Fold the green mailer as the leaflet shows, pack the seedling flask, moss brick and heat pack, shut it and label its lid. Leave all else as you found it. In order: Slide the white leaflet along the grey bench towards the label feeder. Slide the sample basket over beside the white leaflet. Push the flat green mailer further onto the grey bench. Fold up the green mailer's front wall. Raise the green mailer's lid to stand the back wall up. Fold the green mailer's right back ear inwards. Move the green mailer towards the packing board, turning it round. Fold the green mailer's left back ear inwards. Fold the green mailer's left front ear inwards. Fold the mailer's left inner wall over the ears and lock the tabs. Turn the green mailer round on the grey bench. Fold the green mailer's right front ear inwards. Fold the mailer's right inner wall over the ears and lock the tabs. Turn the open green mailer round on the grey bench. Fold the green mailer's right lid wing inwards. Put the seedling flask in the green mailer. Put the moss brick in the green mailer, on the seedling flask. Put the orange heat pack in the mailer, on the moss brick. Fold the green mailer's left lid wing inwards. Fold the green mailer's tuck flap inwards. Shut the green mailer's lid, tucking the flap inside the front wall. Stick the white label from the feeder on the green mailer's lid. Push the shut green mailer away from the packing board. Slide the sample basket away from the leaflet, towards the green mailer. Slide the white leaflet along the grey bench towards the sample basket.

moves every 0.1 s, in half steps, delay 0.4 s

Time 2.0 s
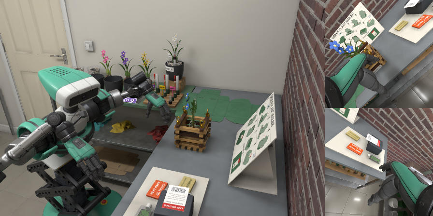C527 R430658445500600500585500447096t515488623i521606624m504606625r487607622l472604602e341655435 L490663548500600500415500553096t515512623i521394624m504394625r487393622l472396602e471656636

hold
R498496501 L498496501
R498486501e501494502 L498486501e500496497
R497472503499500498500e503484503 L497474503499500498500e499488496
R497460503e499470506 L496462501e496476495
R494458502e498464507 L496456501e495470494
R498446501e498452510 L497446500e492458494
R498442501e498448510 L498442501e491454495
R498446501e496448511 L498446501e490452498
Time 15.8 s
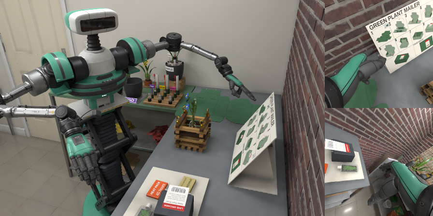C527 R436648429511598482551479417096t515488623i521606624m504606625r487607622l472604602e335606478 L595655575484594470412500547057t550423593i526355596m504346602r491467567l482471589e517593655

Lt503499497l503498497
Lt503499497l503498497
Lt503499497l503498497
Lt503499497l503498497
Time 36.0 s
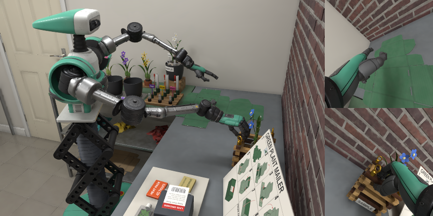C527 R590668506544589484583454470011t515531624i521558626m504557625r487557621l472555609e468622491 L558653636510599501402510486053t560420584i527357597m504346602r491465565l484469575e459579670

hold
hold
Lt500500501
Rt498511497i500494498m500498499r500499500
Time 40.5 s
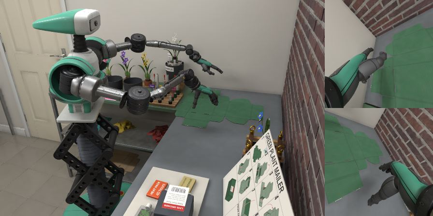C527 R553661576503600501595497531096t515488623i521604625m504607625r487607622l472601604e473617502 L572656673507600501401507491053t561419584i527357597m504346602r491465565l484469575e462595670

Lt453572529i497518510m500523504r496437530l493439515
Lt460552511i499501502m500498500r500460504l501455495
Lt482528499i499499501r501483499l504482493
Lt494515496i500499500r501492499l503491495
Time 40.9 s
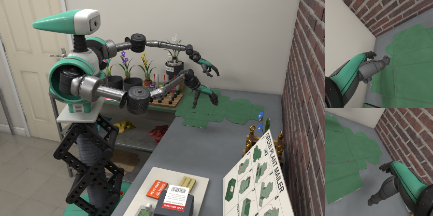C527 R553661576503600501595497531096t515488623i521604625m504607625r487607622l472601604e473617502 L572656673507600501401507491040t562442604i523387620m504387625r489450608l471457601e462595670

Lt497507498i500499500
hold
B500500499
Lt499500500 B503504491
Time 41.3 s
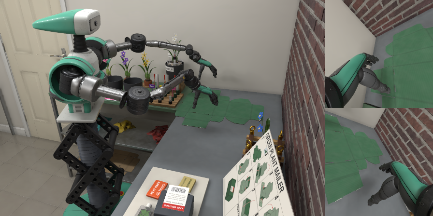C527 R553661576503600501595497531096t515488623i521604625m504607625r487607622l472601604e473617502 L572656673507600501401507491096t518507625i521395625m504394625r487395622l471399604e462595670

B509510475
R501500502 B515518457
B520523443
B524527433
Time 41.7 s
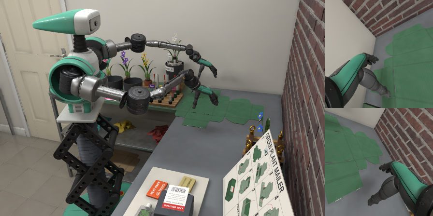C527 R553661576503600501595497530096t515488623i521604625m504607625r487607622l472601604e473617502 L573656672507600501401507492096t516512623i521394624m504394625r487393622l473399604e462595670

B526528429
B525528431
B521524439
B517519452
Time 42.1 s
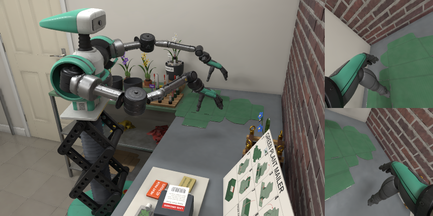C527 R559660563504600501598496518096t515488623i521604625m504607625r487607622l472601604e471617501 L590655657507600500400507504096t515512623i521394624m504394625r487393622l473399604e477595669

B511512469
B505506486
hold
L494494499499500498500
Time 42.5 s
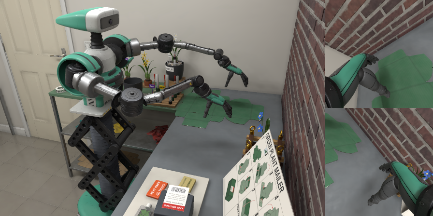C527 R565661544503600500600497500096t515488623i521604625m504607625r487607622l472601604e466617499 L613656630506600499403506522096t515512623i521394624m504394625r487393622l473399604e504595663

hold
hold
hold
R497514528500498503500 L488516539505500503500
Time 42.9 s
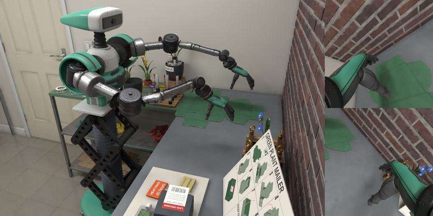C527 R566661540503600500600497496096t515488623i521604625m504607625r487607622l472601604e465617498 L617656624506600499404506526096t515512623i521394624m504394625r487393622l473399604e512595659

R490524557499498506500 L472528577511498504500
R487530575501496507500 L464536602514498504500
R487528575501496507500 L464536599512498505500
R489532571501498507500 L466536597514498507500
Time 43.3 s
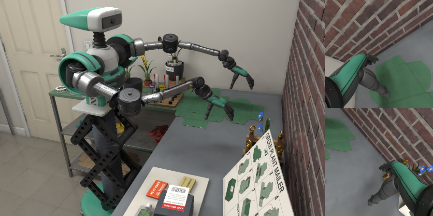C527 R566661540503600500600497496096t515488623i521604625m504607625r487607622l472601604e465617498 L617656624507600498404507526096t515512623i521394624m504394625r487393622l473399604e512595660

R489532569498498507500 L466538595515498506500e475500546
R489532569498496507500 L465538596515498506500e477500542
R487530573501496507500 L465536596512498505500
R487530573501498507500 L464536599512498505500
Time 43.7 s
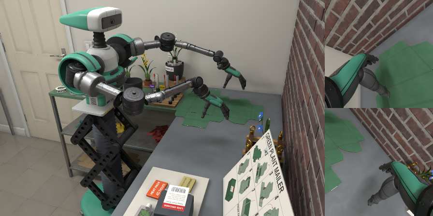C527 R563667555498600500600502499096t515488623i521604625m504607625r487607622l472601604e468619505 L610663644503600507403501525096t515512623i521394624m504394625r487393622l473399604e508596671

R487530573501498507500e515496550 L466538597515498506500
R489530571499496506500e516486551 L466538597515498506500
R490530570499496506500e513492557 L466538595514498507500
R490530570501496507500e508502563 L465536596514498507500
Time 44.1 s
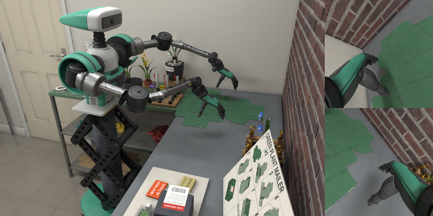C527 R560673569493600500600507500096t515488623i521604625m504607625r487607622l472601604e471621515 L603671663499599517403495524096t515512623i521394624m504394625r487393622l473399604e503596680

R488530567501498507500e503508564 L468536591514498504500
R491518543e500504541 L480522560
R497506518 L492508522504500502500
hold
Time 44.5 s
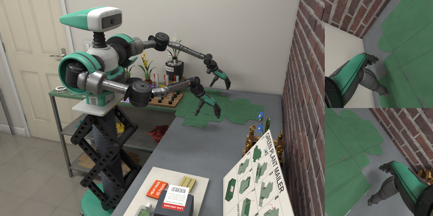C527 R558679581489599499599511502096t515488623i521604625m504607625r487607622l472601604e474620526 L597678681495597525403490522096t515512623i521394624m504394625r487393622l473399604e498599686

hold
hold
hold
R498498501
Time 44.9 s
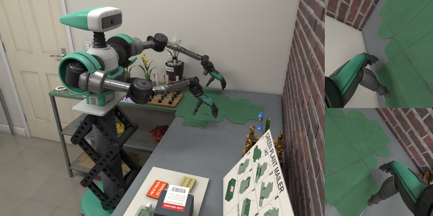C527 R556683591486599499599514503096t515488623i521604625m504607625r487607622l472601604e474621535 L592683694493595531403486520096t515512623i521394624m504394625r487393622l473399604e495600689

hold
hold
hold
R502532499 L502532496
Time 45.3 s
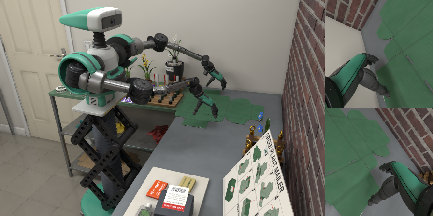C527 R557683590486599499599514503096t515488623i521604625m504607625r487607622l472601604e474621535 L592683694492595531403485520096t515512623i521394624m504394625r487393622l473399604e496600689

R502560499 L503562495
R500564500 L503564495500502500500
R502540499 L503540497
R500518500 L502518499
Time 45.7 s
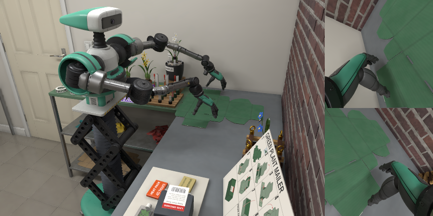C527 R557683590486599500599514503096t515488623i521604625m504607625r487607622l472601604e474621535 L592683694493595531403486520096t515512623i521394624m504394625r487393622l473399604e496600689

R499506498 L496512501
hold
Li502501501
Rm500499500 Lm499500500
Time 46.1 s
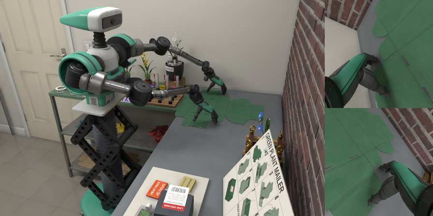C527 R557694590486599500599514503096t515488623i521604625m504607625r487607622l472601604e472625539 L593693693494595531403487521096t515512623i520394624m504394625r487393622l473399604e499605685

Li503501501
R503504500
R501506502m499499500
hold
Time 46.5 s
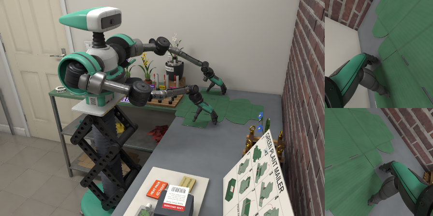C527 R556694590487599500599513503096t515488623i521604625m504607625r487607622l472601604e472625539 L593693693495595531403488521096t515512623i520394624m504394625r487393622l473399604e499605685

Li503501501
R502504499
Rm500500501 Li503502501
hold
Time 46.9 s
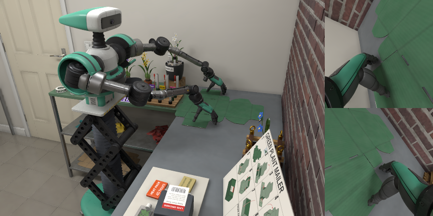C527 R557694590487599500599513503096t515487623i521604625m504606625r487607622l472601604e472625539 L593693693495595531403488521096t515512623i520394624m504394625r487393622l473399604e499605685

hold
R497504505 L489508499i503501501
R490504510 L483508498
R486504514 L477508498i504502501
R483504511m501499501 L475508492i504503501m501500500
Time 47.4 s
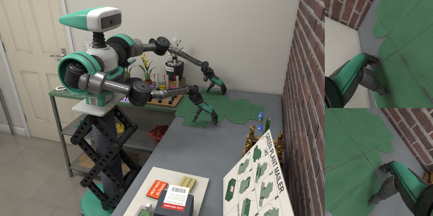C527 R557694590487599500599513504096t515487623i521604625m504606625r487607622l472601604e472625539 L593693693495595531403488521096t515512623i521394624m503394625r487393622l473399604e499605685

R477504485m502498501 L473508473
R472504456500502503500m502497501 L474508449501502504500i503506502
R469506437m501496501e491506417 L473508432499504506500i503507503
R470506432501504504500 L473508426501506507500i504508503
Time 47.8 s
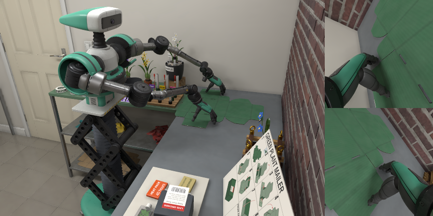C527 R555694592487599500599513503096t515487623i521604625m503608625r487607622l472601604e472626538 L591693692495595531403488521096t515512623i521392623m503394625r487393622l473399604e497604687

R470504432501504504500m499496500 L475508428
R468504433501504504500 L475510428501504504500
R468506433 L473510429501504504500
R468504433500504503500m498498501 L473510429
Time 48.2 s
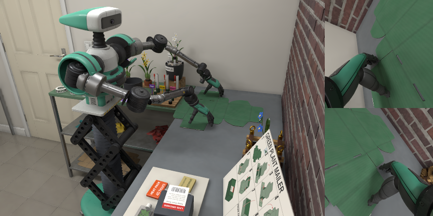C527 R550694584488599499599512502096t515487623i521604625m506608625r487607622l472601604e471627527 L586693683495595531403488522096t515512623i520393623m504394625r487393622l473399604e495602690

R468504433e474496436 L475510428501506507500
R468504433498504504500 L473510426
R468504433m499499501 L472510428501506507500i505505502
R468506433501504504500 L471510430
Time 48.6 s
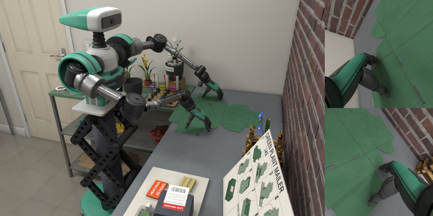C527 R544694573487599500599513501096t515487623i521604625m505605625r487607622l472601604e467628512 L583693671496595531403489523096t515512623i520394624m504394625r487393622l473399604e494602690

R467506434 L468510433502504506500i506504501
R464506434 L463510432i506504501
R462506435e461490449 L461510434
R462506435e460488450 L461512434i505501500
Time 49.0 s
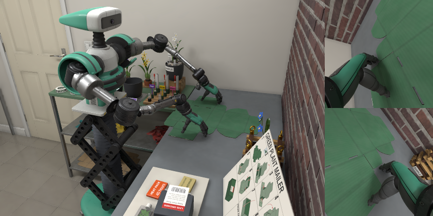C527 R537694558487599500599513498096t515487623i521604625m504606626r487607622l472601604e461628499 L578693655497595531404488526096t515512623i520395624m504394625r487393622l473399604e496601689

R462506435498502504500e458488455 L461512434499504506500i505499500
R462506435m499498500e455490457 L461512434
R464506437501502504500e453488458 L462512435502504506500i506498499
R466506440501502504500 L464510437
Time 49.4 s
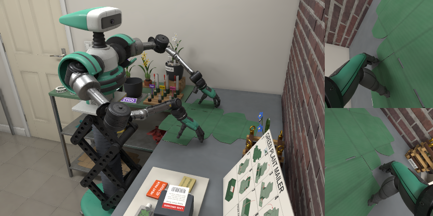C527 R530694546488599501599512497096t515487623i521604625m504606626r487607622l472601604e453627488 L572693643497595531404488526096t515512623i521399626m504394625r487393622l473399604e498602687

R477506459 L476510458
R490506482 L486510480
Li505500500
Li505499500
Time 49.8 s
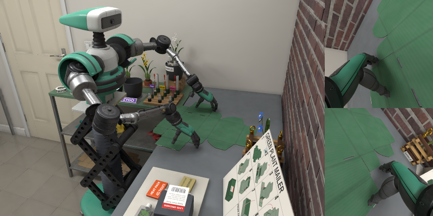C527 R523694533487599501599513497096t515487623i521604625m504606625r487607622l472601604e443625479 L566693630498595531404489527096t515512623i521394624m504394625r487393622l473399604e500602683

Rm499499501
R490498503500504503500 L500498503499508506500
R473486517500510503500 L508476506498518504500i505500500
R472474528 L512464498493524498500e483480524
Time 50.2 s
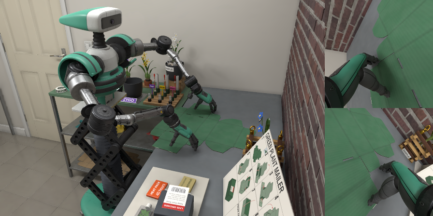C527 R521694530487599500599513496096t515487623i521604625m504606625r487607622l472601604e440624476 L564693626498595531404489527096t515512623i521396625m504394625r487393622l473399604e502603681

R489468534501496502500 L510466474484524490500i499500500
R515472531500482500500m501501499 L502480455477520485500i496498499
R536480525500470500500 L503488446473518483500i496498499
R549484519500464500500 L500490446472518482500i497498499
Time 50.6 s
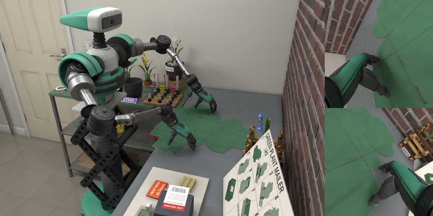C527 R518692532486599501599514492096t515487623i521604625m503606626r487607622l472601604e439624476 L565690626499595530407488535096t515512623i526395625m504394625r487393622l473399604e500602683

R554486518500462500500 L492492449472518482500
R552486519500462500500 L480490454472518482500
R552486519500464500500e539484525 L469492458472518482500
R552486519500464500500 L457490463472518482500
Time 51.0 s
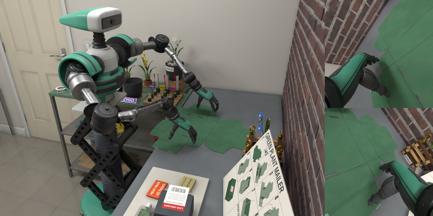C527 R521688538486599499599514506096t515487623i521604625m504606625r487607622l472601604e442623477 L566686617513598514412505548096t515512623i522397625m504394625r487393622l473398604e498601686

R552486519499464498500 L447492466472518482500
R551486518499462498500 L432492473472518482500
R551486518500462497500 L417494480475518482500
R540488514502470499500 L403492486475518482500
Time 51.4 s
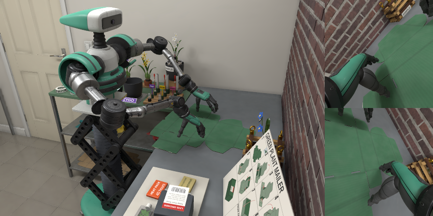C527 R532685541486599495594515532096t515487623i521604625m504606625r487607622l472601604e450620482 L563684607527596493421526556096t515512623i521397625m504394625r487393622l473398604e494605690

R519494508 L396492487472518482500
L414492490477516485500
L454496494
L489498496496502498500
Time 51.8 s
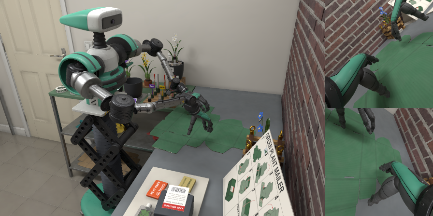C527 R542682545488599492582514555096t515487623i521604625m504606625r487607622l472601604e458619489 L549683601537589473433546559096t515512623i521397625m504394625r487393622l473398604e486610696

hold
hold
hold
hold
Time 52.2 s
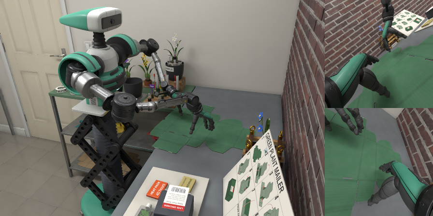C527 R544682546488599492580514558096t515487623i521604625m504606625r487607622l472601604e460619492 L535681599542581459443559558096t515512623i521397625m504394625r487393622l473398604e480611701

L498498501
hold
hold
hold
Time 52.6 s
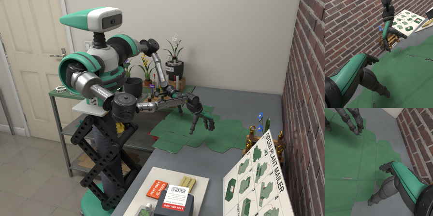C527 R544682546488599492580514558096t515487623i521604625m504606625r487607622l472601604e460619491 L535681599541581458442559557096t515512623i521397625m504394625r487393622l473398604e480611701

B498498504
B494491516
R497498500 B488482534
B483473551
B478467563
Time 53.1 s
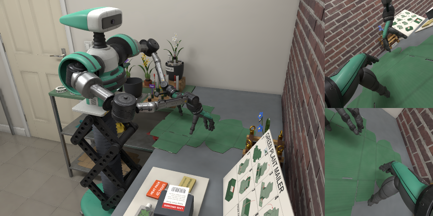C527 R544682546488599492580514558096t515487623i521604625m504606625r487607622l472601604e460619491 L535681599541581459442558557096t515512623i521397625m504394625r487393622l473398604e480611701

B476463570
B476462571
B479465567
B482470557
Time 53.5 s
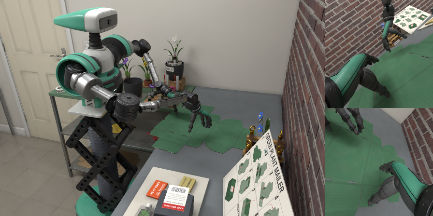C527 R540682554489599491574514566096t515487623i521604625m504606625r487607622l472601604e462619491 L526681606545581463437558551096t515512623i521397625m504394625r487393622l473398604e464611701

B486479542
B492488524
hold
hold
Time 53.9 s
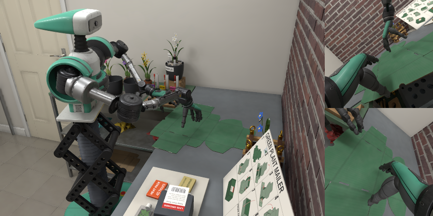C527 R531682566491599489560514579096t515487623i521604625m504606625r487607622l472601604e466619490 L507681615552581473428559538096t515512623i521397625m504394625r487393622l473398604e428611697

hold
hold
hold
hold
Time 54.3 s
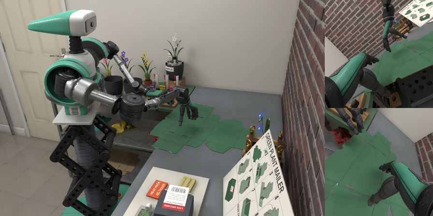C527 R528682570492599489555514583096t515487623i521604625m504606625r487607622l472601604e469619490 L501681617553581476426559533096t515512623i521397625m504394625r487393622l473398604e413611693

hold
hold
hold
hold
